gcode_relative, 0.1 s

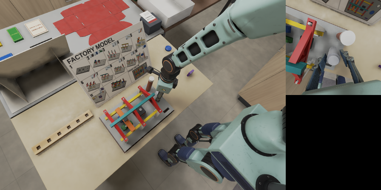R 409 110 91, -1 0 -100, 59 -81 0, 54. Base. Camera 283 408 741, 24 -32 -92, -63 -77 10

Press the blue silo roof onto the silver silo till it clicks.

G91 G1 X0.7 Y-1.0 Z13.9
